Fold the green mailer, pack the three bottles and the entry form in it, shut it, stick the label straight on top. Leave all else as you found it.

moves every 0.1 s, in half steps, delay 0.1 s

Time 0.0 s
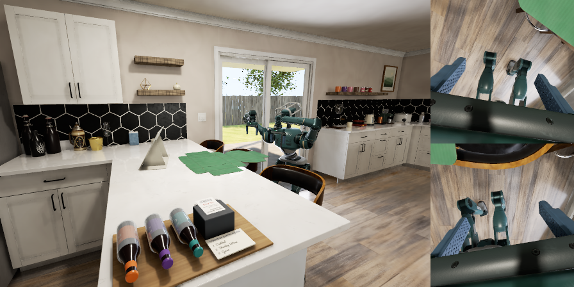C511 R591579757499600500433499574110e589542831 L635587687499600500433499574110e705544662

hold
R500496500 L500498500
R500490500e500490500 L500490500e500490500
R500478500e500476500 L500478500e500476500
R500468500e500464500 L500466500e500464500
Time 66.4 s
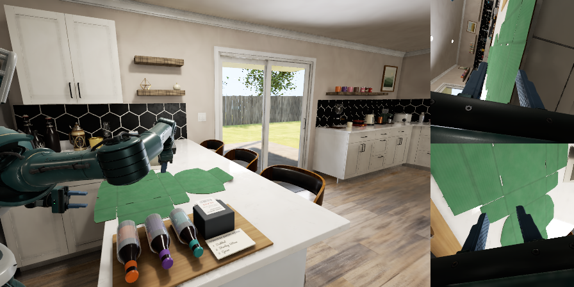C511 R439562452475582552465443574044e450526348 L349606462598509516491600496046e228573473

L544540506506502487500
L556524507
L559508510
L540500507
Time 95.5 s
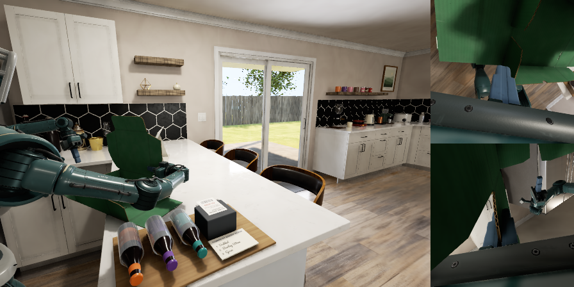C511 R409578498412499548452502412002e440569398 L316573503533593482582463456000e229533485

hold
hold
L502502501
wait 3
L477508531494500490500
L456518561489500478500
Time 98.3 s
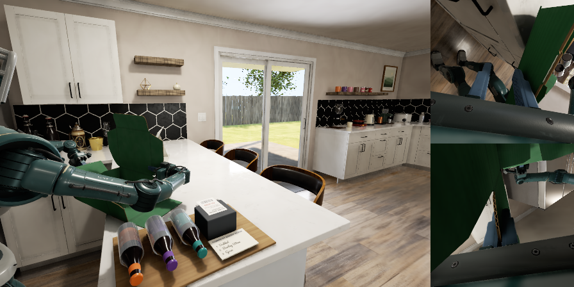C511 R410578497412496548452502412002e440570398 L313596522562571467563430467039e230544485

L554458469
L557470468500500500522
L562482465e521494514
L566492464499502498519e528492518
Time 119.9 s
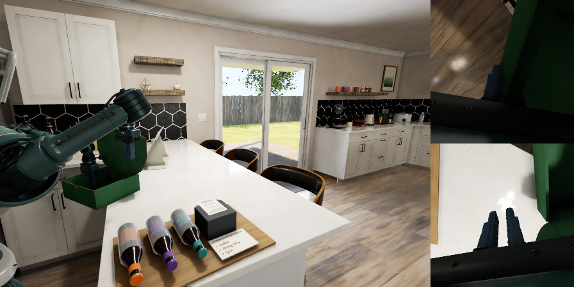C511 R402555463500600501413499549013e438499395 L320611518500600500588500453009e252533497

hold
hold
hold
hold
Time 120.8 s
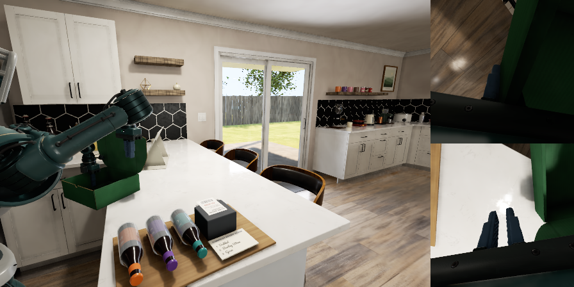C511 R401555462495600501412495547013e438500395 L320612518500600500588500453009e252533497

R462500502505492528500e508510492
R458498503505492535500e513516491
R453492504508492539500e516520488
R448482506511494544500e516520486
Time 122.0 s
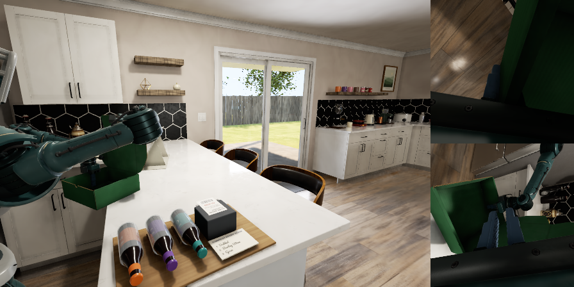C511 R376533471415544527462411525013e448513385 L320611518500600500588500453009e252533497

R549412547528538557500e516538463
R574416549524544556500e515536461
R596428549519550553500e513538462
R622444546513556549500e510534455
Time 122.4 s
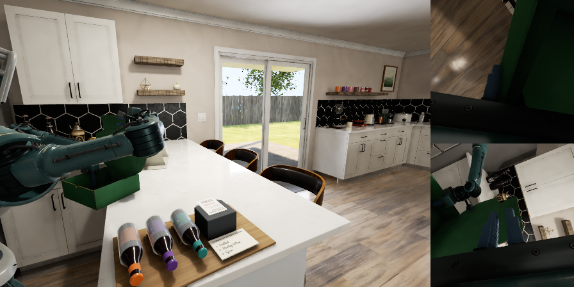C511 R387514481417500556507401512013e451520378 L320612518500600500588500453009e252533497

R641466539506562545500e508536455
R654490530497564541500e506532450
R661516519487562538500e503530451
R662542507480560536500e501532451
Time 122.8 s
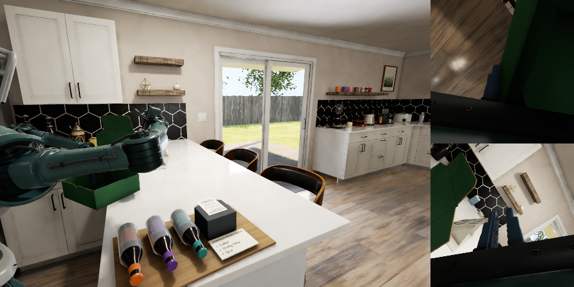C511 R417508489452478585540409499013e453527368 L320612518500600500588500453009e252533497

R656566491470558533500e499530452
R642590475462552531500
R632606458455546527500e493522444
R627610446449544521500e492514448
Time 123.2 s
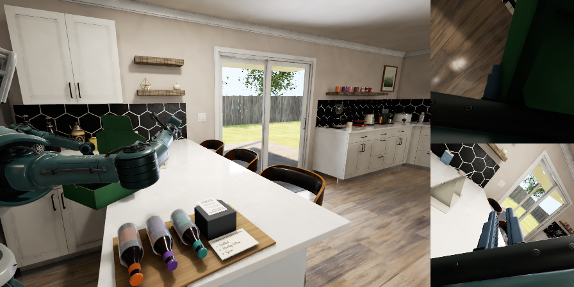C511 R449524487494493600560420499013e453533358 L320612518500600500588500453009e252533497

R615594436445538510500e492506462
R605576429445534504500
R592566422447530504500
R578562414448526506500
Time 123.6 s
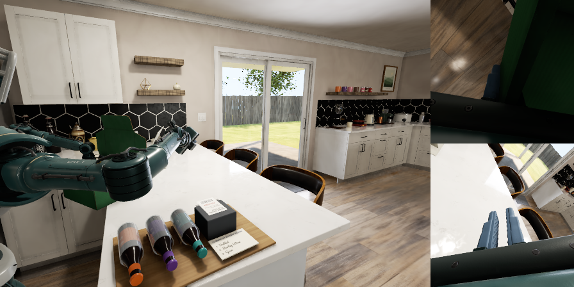C511 R473542474519532593567426511013e451535349 L320612518500600500588500453009e252533497

R564558404448522508500
R550554400449518511500
R537548396451514513500
R522542396455510514500
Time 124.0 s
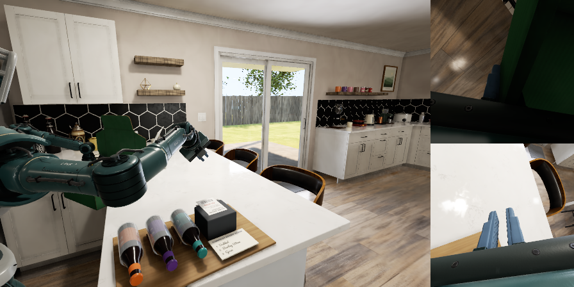C511 R486554454529564572574437526013e450535343 L320612518500600500588500453009e252533497

R512534397458506517500
R503530399460504518500
R496524403464502519500
R490518410466500520500
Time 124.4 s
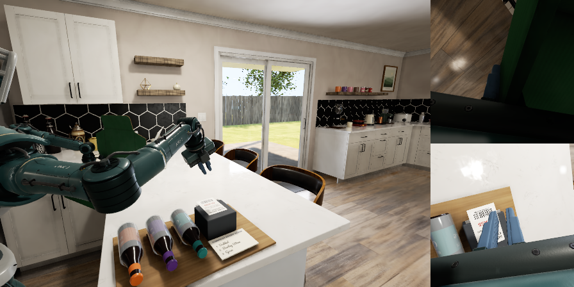C511 R488562432523585548581456539013e448535339 L320612518500600500588500453009e252533497

R486512415469498521500
R482506422472496519500
R480504428476496518500
R483500435479496517500
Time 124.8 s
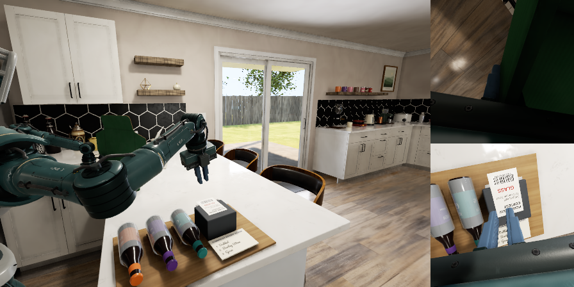C511 R485564415509595529585477548013e446536336 L320612518500600500588500453009e252533497

R482498443481496516500
R482498452484496514500
R485498458486496513500
R487496465491496510500
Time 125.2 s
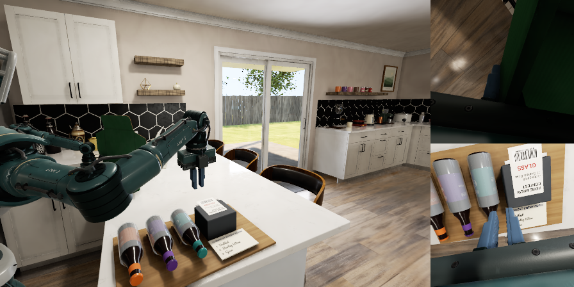C511 R481564403498599517585492553013e445536333 L320612518500600500588500453009e252533497

R490496475493498509500
R492498483494498507500
R496500491
hold
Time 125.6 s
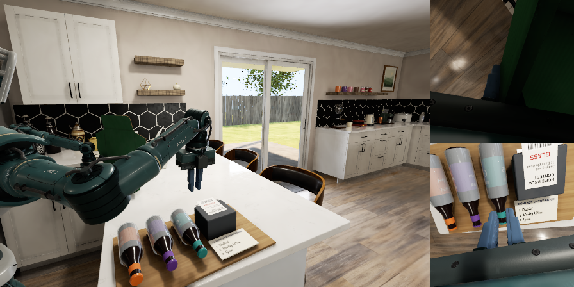C511 R480563398493599512584500554013e445536332 L320612518500600500588500453009e252533497

hold
hold
R499494502 L500496500
R499482502e500482500 L500482500e502478501
R500466500e500464500 L502466501e502460501
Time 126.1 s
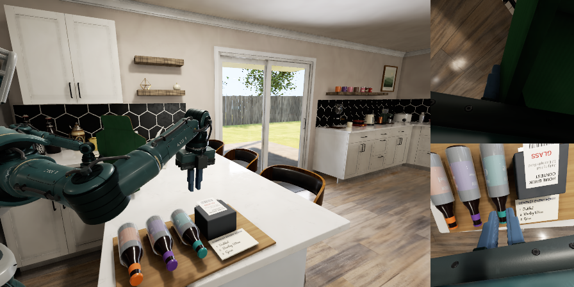C511 R480563398492599512584500554013e445536332 L320611518500600500588500453009e252533497

R500458500e501454498 L502456501e500454500
R501464498e500460500 L500462500e498462499
R500478500e500476500 L500476500e496476499
hold
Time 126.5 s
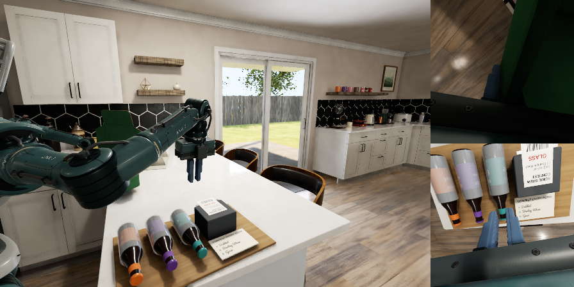C511 R480555398492599512584500554013e445528332 L320604519499600500588501453009e253524497

hold
hold
hold
hold
L500498500501500498500 B498497495
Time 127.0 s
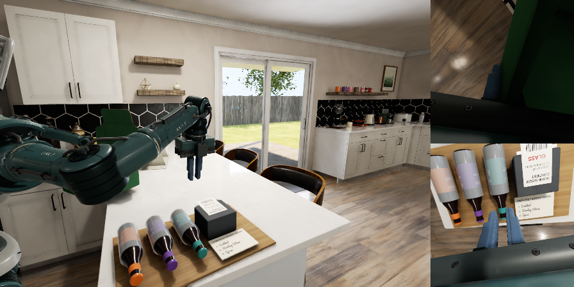C511 R480554398492599512584500554013e445527332 L320603518499600500588500453009e253523497

B495491482
B491484466
B489480457
B489481460
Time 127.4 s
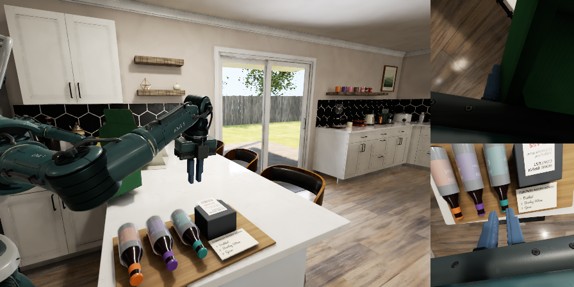C511 R482554388493599512586500550013e444527323 L328603516500600500586500449009e260523497

B493488476
hold
hold
hold
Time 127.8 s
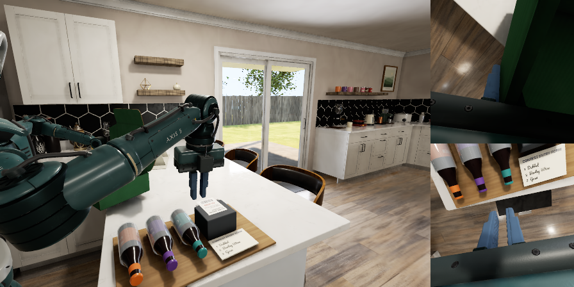C511 R485555368494599513590500543013e442527308 L342602508499600501581501442009e273523496

L502498499499500498500
hold
hold
hold
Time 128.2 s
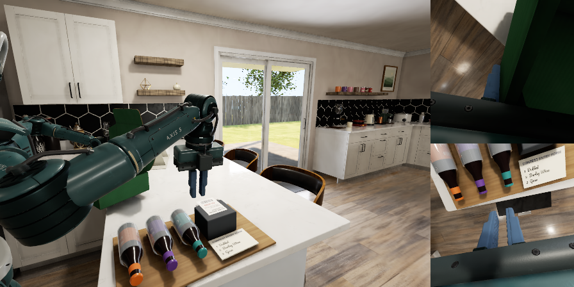C511 R485554370494599513590500544013e442527309 L341603509500600500582500442009e272523496

R479510538503492503540 L527502493
R457520573509484507540 L554506484
R448526591510482509540 L568510479
R448526589510482509540 L567510481499502498500
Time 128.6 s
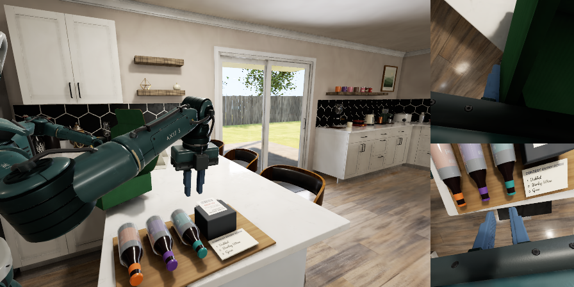C511 R480556377491598515587501549027e444527310 L347603507500600500582500442009e277524497

R448526591511480507540 L566508479
R448524591511480507537 L567506481e567502498
R448524589510482509500 L567508481e566506495
R448524589510482509500 L565510481e564512493
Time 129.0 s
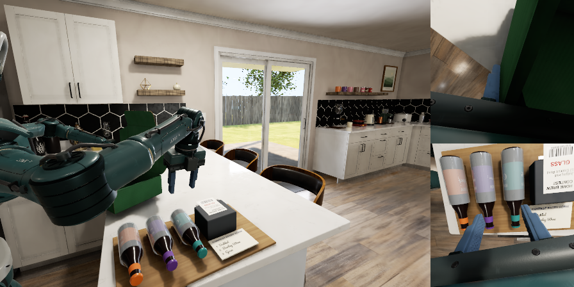C511 R469562396483597520580502560063e448526318 L361605504500600500581500442009e290526497

R446526589511482507500 L550524483e550518493
R446524589511480507500 L536534489
R446524589511480507500 L518528495
R448522589511482507500e515502564
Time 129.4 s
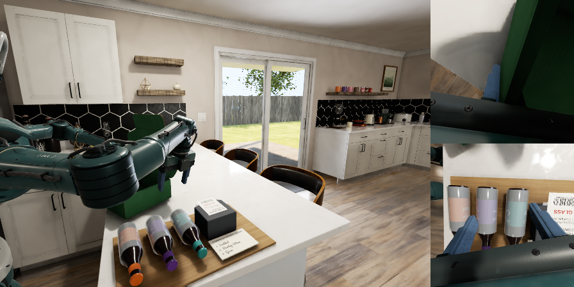C511 R458567415474594523571502571082e452527329 L372610501500600500581500442009e302529495

R448522589510482509500e514502568
R452522582510482509500
R469516552
R488504520
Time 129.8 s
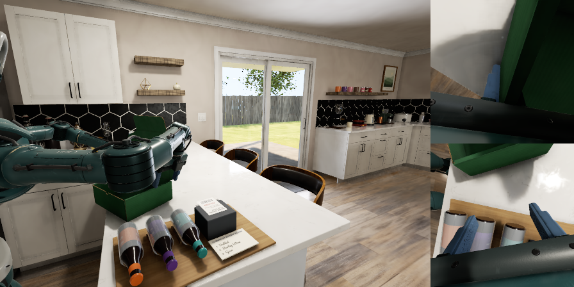C511 R446572433465590525560501580082e455528344 L373612500501600500581500442009e303530495

hold
R501500498502500501500
hold
L501500498498502499500
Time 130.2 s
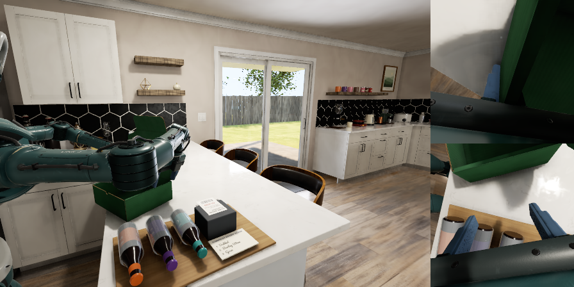C511 R445572435464590526559500581082e456528346 L373612500501600500581500442009e303530495

hold
hold
R486514455490512491500 L500500500500500500519
R472526407480524482500
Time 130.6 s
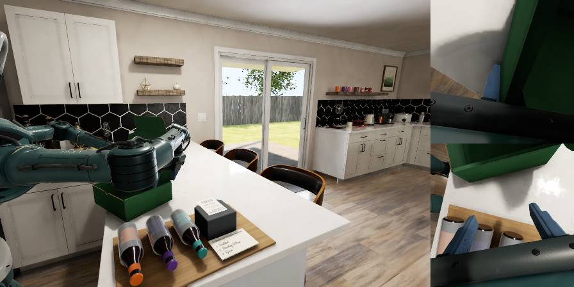C511 R445572435464590526559500581082e456528346 L373612500500600500581500441009e303530495

R464532384477530479500 L500502500
R464532384477532479500 L500496500
R463532386474532480500 L500460500
R464530384474530480500 L500418500
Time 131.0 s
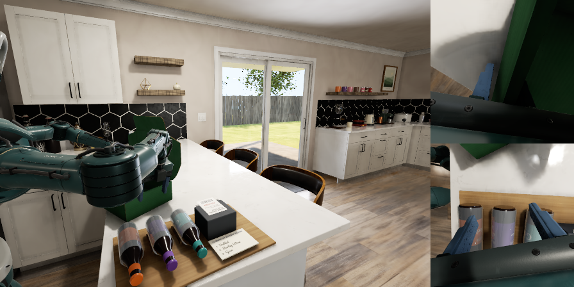C511 R439579414482597518574502567082e452528329 L373611500500600500581500441028e303530495

R462530382474530480500 L499394502e487444501
R464528390476528481500 L493394502500504500500
R477518432485518487500 L474402503498516499500
L453414506499528498500
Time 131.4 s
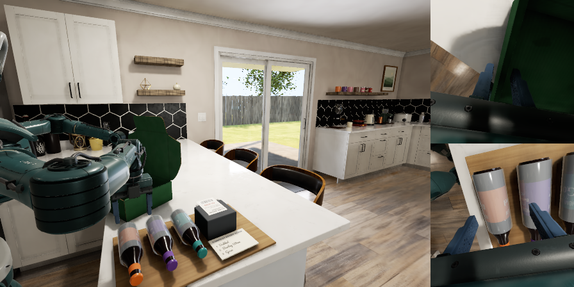C511 R431585390498600503587500549082e446529314 L372592500501600500580500440028e299520496

R499500498 L435426511499540498500
L424432512499548496500
L418436511499550496500e410478494
L416436510499550496500
